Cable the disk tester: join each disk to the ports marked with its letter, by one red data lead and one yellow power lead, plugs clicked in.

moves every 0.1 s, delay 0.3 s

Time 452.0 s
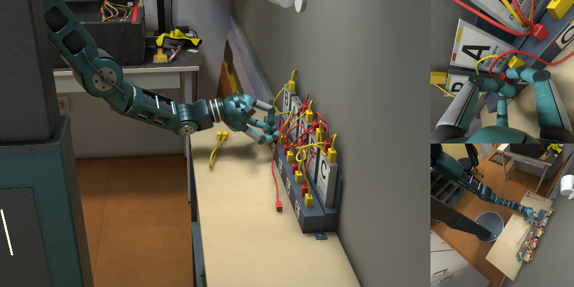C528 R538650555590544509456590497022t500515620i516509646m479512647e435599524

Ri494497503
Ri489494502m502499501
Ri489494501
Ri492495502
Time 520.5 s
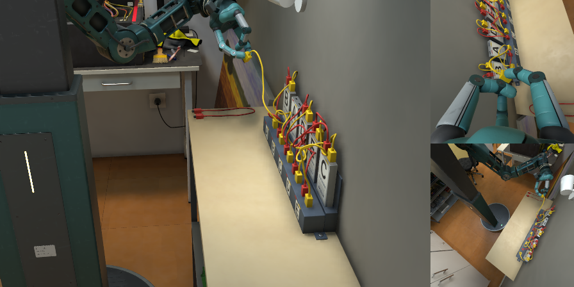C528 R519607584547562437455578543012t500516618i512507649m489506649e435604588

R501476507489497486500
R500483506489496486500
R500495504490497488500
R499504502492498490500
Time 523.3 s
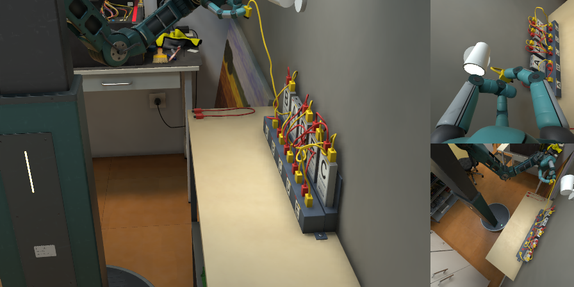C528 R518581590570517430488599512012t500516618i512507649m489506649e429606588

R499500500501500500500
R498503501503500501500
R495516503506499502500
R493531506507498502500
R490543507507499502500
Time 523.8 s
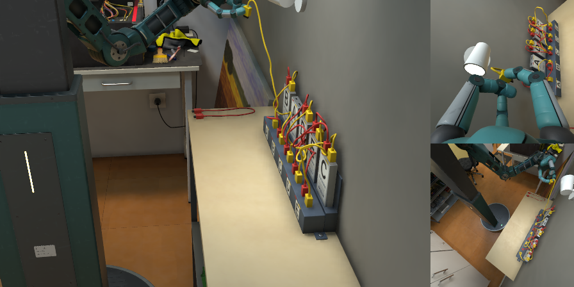C528 R518581590570517431488598513012t500517618i512507649m489506649e429606588

R490547508508499502500
R490548508508499503500
R490548507507499503500
R490549507507499502500
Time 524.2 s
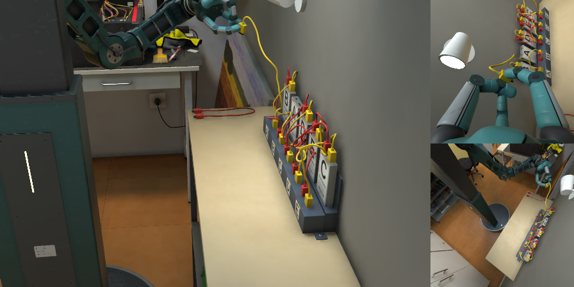C528 R514595593571526434485596522011t500516618i512507649m489506649e427608588

R490549507508499502500
R490548507508499503500
R491548507508499503500
R491549507508499503500
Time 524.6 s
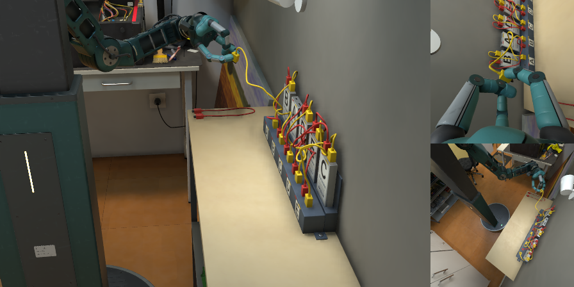C528 R510616596571535439482593532012t500517618i512507649m489506649e423610587

R491548507508499502500
R492546506508499502500
R494543505508499503500
R495537503508499503500
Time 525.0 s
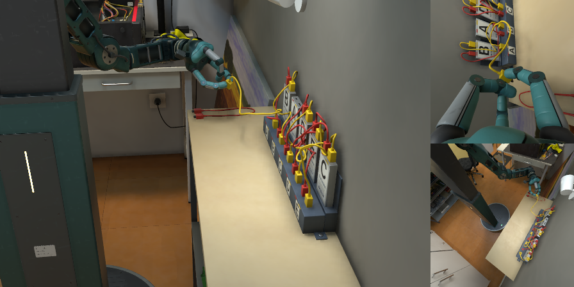C528 R506637599571544444478588542011t500516618i512507649m489506649e422609589

R496529503508500502500
R498519501506500502500
R500511501
R500506500502500501500
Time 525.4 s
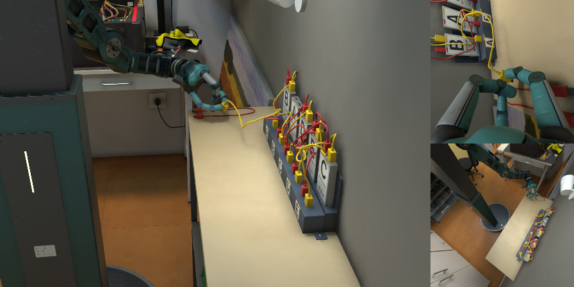C528 R504654601570551450475583551012t500517618i512507649m489506649e424606593

hold
hold
hold
hold
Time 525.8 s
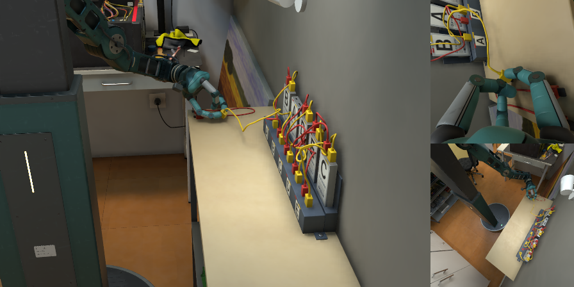C528 R503659602569555453475580555011t500516618i512507649m489506649e426604595

Ri496498496m504498496
Ri511506498m489506498
hold
Ri511506497m489506497
Ri508505502m490505502
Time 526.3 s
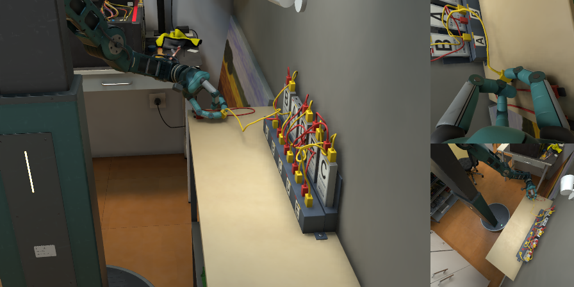C528 R503659602569555453474580555013t500517618i513507649m488507648e425605595

Ri502501505m496502505
Ri498499505m501499505
Ri497498503m503498503
Rm502499502
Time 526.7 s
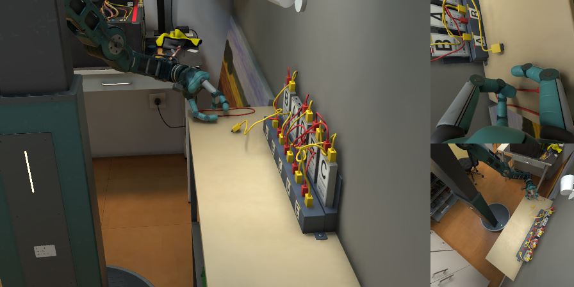C528 R503659602569555453474580555032t500516618i525514647m476514647e425605595

Ri499500501
Rm501500501
hold
hold
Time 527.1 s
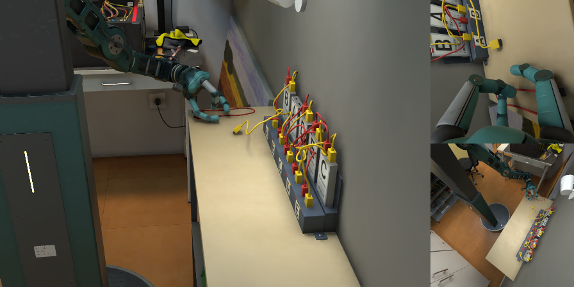C528 R503659602569555453474580555029t500517618i522513652m477513652e425605595

R498497502
R495492503
R491485505
R490479506
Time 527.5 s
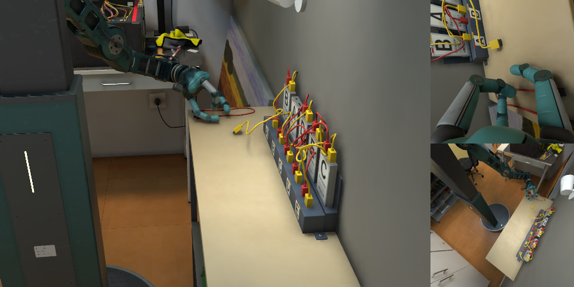C528 R503659602569555453474580555028t500516618i522513652m478513653e425605595

R491474505
R493473504
R496482502
hold
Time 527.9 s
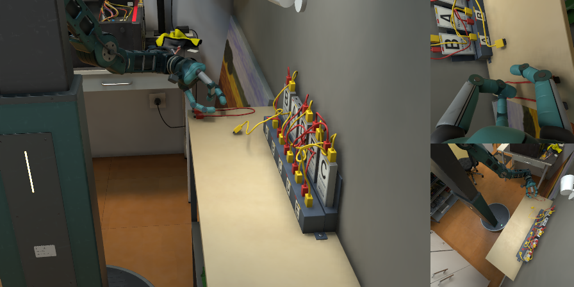C528 R500652604569555453474579555029t500517618i522513652m478513653e421608592

hold
hold
hold
R501494500502496502500
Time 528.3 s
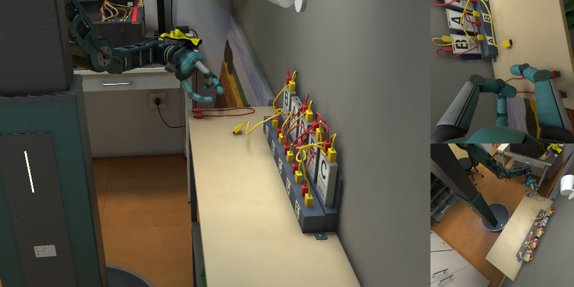C528 R499646605569555453474579555028t500516618i522513652m478513653e418611589

R501486500504493504500
R500473501505490506500
R499461503506488507500
R498453507507487508500
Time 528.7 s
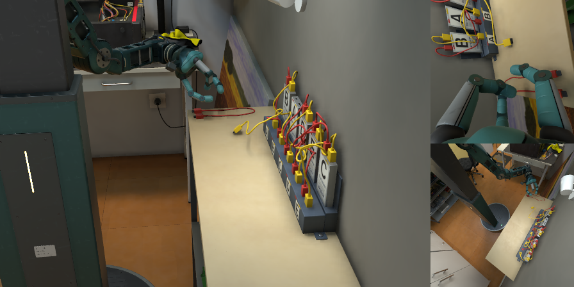C528 R499644605570557456471578555028t500517618i522513652m478513653e417612588

R498450511507487507500
R499450513507487507500
R499454513507487508500
R499462511507487508500
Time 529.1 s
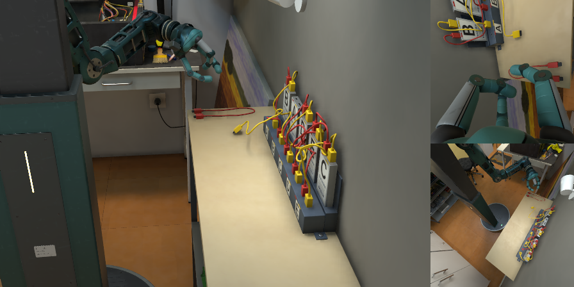C528 R498628608569568474453568556028t500516618i522513652m478513653e413616580

R499470507507487507500
R500480504506488506500
R500488502505491505500
R500494501
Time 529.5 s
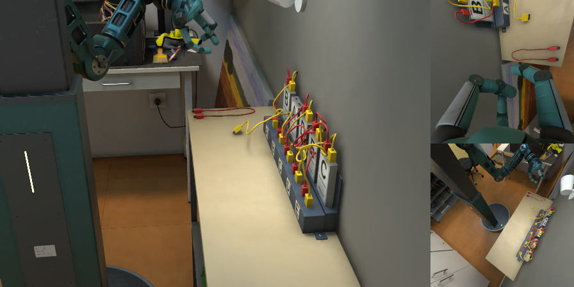C528 R498610613563577495436556552028t500516618i522513652m478513653e416614583

R500498501501499501500
R500500501
hold
B499500500
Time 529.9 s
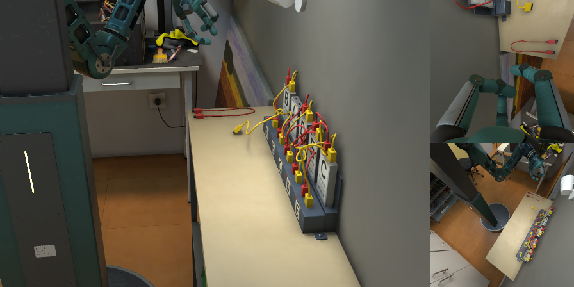C528 R498606614559581506427550548028t500516618i522513652m478513653e419613583

B491500500
B477500500
B462500499
B450500499
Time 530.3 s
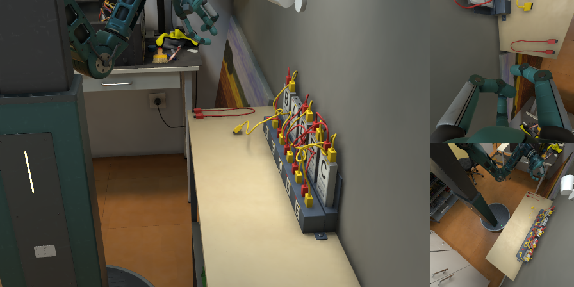C528 R498606614559581506427549548028t500516618i522513652m478513653e419613583

B444500499
B445500499
B452500499
B464500499
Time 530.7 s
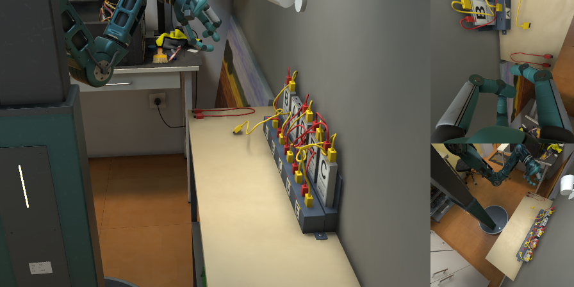C528 R500606598559581506427549548028t500517618i522513652m478513653e421613569

B480500500
hold
hold
hold
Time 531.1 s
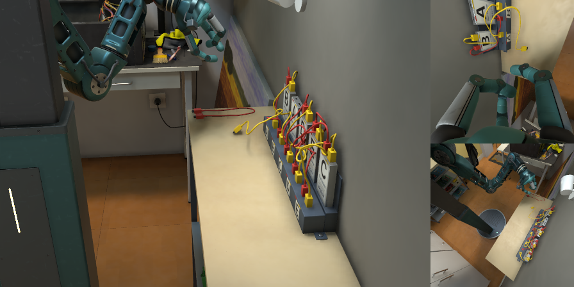C528 R502606578559581506428549548028t500516618i522513652m478513653e423613549

hold
hold
hold
hold
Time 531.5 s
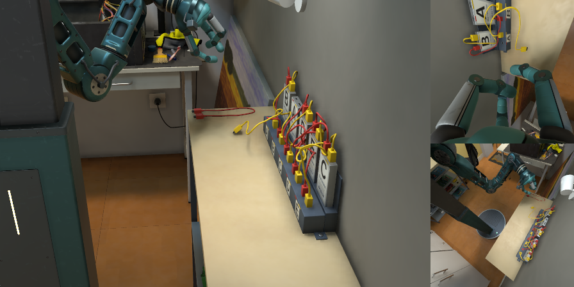C528 R502606579559581506428549548028t500517618i522513652m478513653e423613547

hold
hold
R500504500e500504500
R500511499e500511500
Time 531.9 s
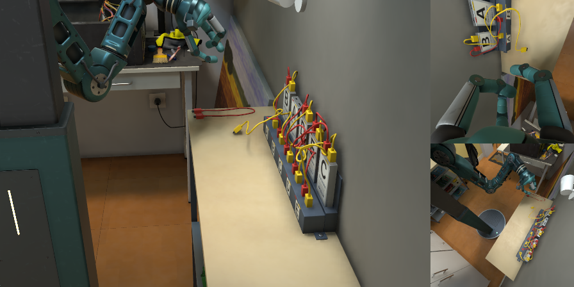C528 R502606578559581506428549548028t500516618i522513652m478513653e423613547

R500519499e500519499
R500525500e499523498
R500526501e498523498
R500524500e499522499
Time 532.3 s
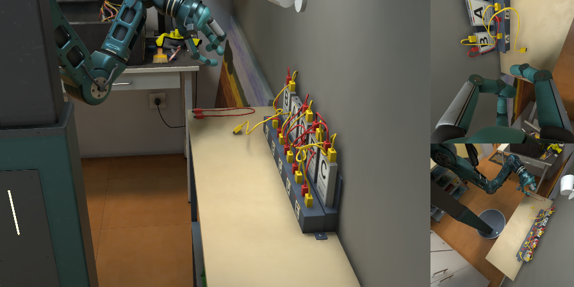C528 R502609578559581506428549548028t500516618i522513652m478513653e423615547

R500522500e499522500
R500522500e500522500
R500520500e500521501
R499520500e500521501
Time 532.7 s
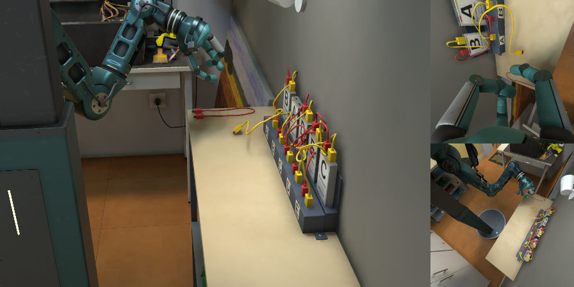C528 R502620578559581506428549548028t500517618i522513652m478513653e422624546

R499518500e501521502
R500513500e503517503
hold
hold
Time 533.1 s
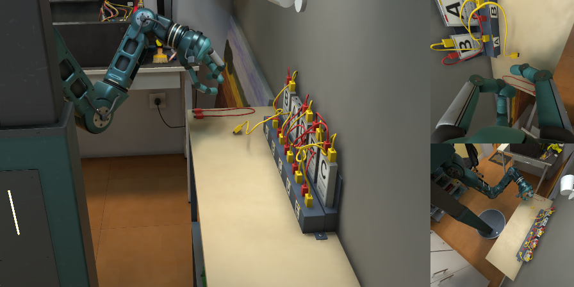C528 R502629578559581506428549548028t500516618i522513652m478513653e422634546

hold
hold
hold
R501503501497499503500
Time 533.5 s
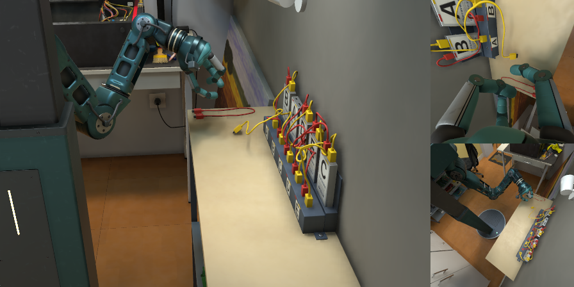C528 R502631578559581506428549548028t500517618i522513652m478513653e423638547

R503507503494497506500
R505512507491495508500
R506518510489495510500
R508522513488495511500
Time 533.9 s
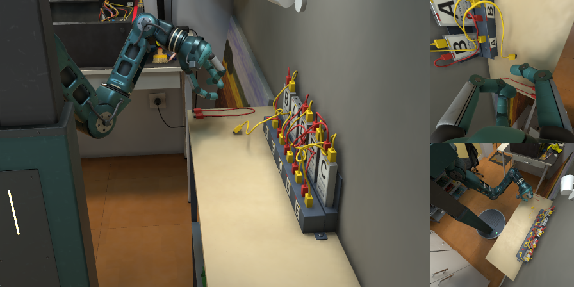C528 R502632579556582504426549546028t500516618i522513652m478513653e424638548

R508525513488494511500
R510526511488494511500
R512525508488494511500
R514523506488494510500
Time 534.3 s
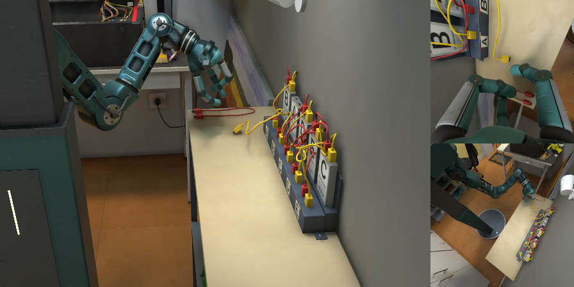C528 R505640583544590494416543533028t500517618i522513652m478513653e428634552

R514522503489494510500
R513518501489494511500
R511513499489495510500
R508508499492496507500
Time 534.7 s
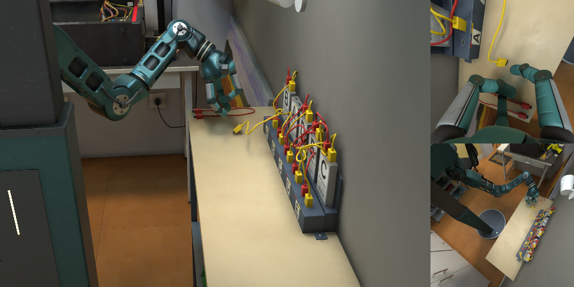C528 R509651586530593481407533518028t500516618i522513652m478513653e433630556

R505505499495497504500
R502502500498499502500
hold
hold
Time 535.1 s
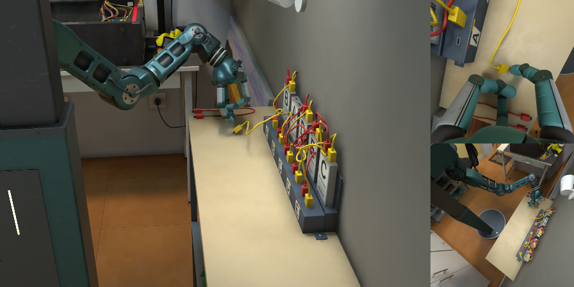C528 R513656585519593469403522508028t500516618i522513652m478513653e439624559

hold
R504504498500500499500
R508508496500500498500
R508509495
R507508497
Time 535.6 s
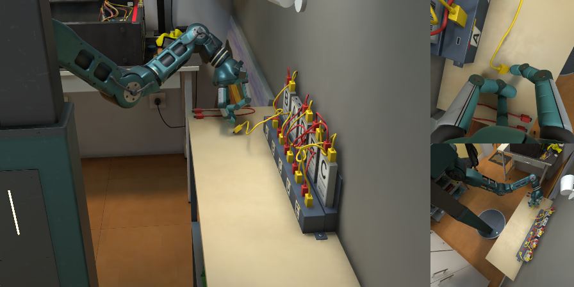C528 R514656585518593468403521507028t500517618i522513652m478513653e440623560

R505505498
R503503499
hold
hold
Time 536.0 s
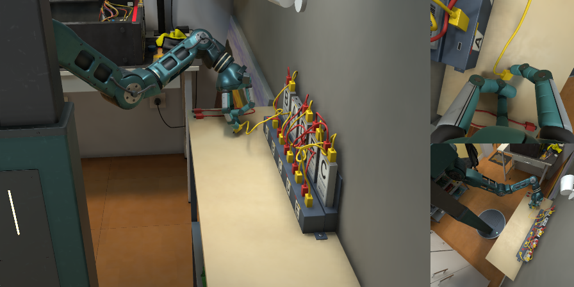C528 R517659583520593468403523507028t500516618i522513652m478513653e441623559

hold
Ri487493500m514492499
Ri479488490m521488489
Ri478487488m522487487
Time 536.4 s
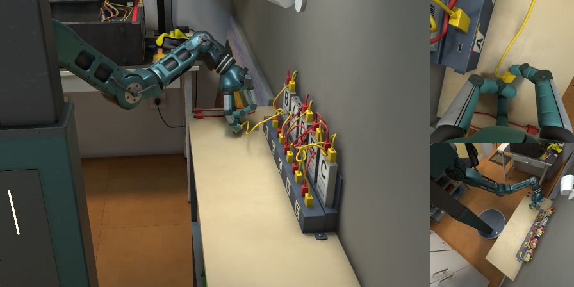C528 R518660583520593468403523507028t500517618i522513652m478513653e441623559

Ri478487486m522487486
Ri478487486m522488486
hold
Rm521488485
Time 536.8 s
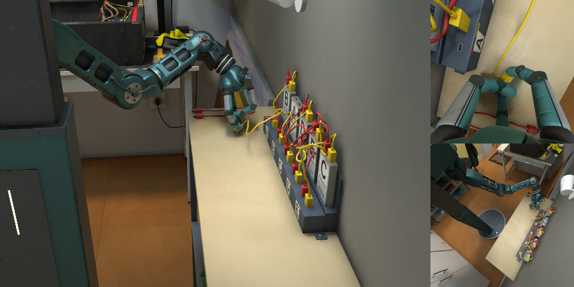C528 R518660583520593468403523507018t500516618i516509652m485509651e441623559

hold
hold
R500494499501499499500
R501488498501499498500
R505478493502497494500
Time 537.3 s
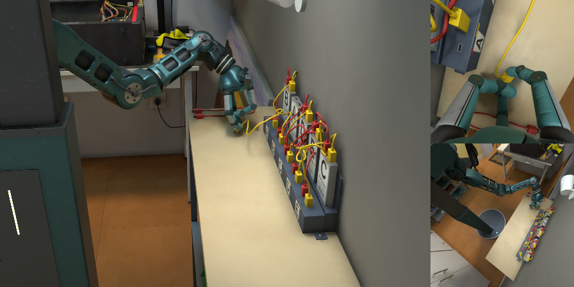C528 R518660583520593468403523507018t500516618i516509652m486508650e441623559

R509469487504496489500
R513465481505495486500
R516464477505494485500
R519465474504493484500
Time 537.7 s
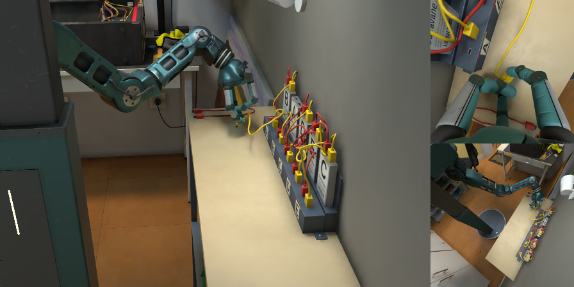C528 R519653581527592472404529505018t500517618i516509652m486508650e441624557

R520467473504493484500
R521469472505494485500
R522470472505494485500
R523472471505494485500
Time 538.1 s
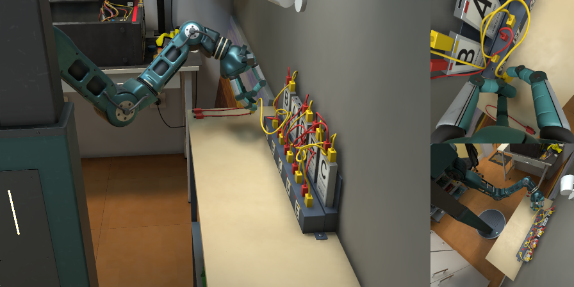C528 R527638572549585481413549499018t500516618i516509652m486508650e438630549

R523474470505494484500
R524478471505494484500
R524482473505493484500
R522490478505494485500
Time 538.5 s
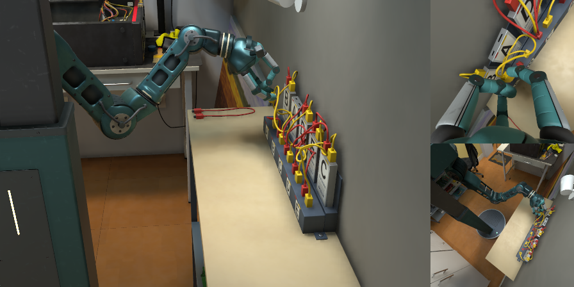C528 R537625560567574492426567496018t500517618i516509652m486508650e438634540

R518497483504494486500
R512504490503496489500
R506506496502498493500
hold
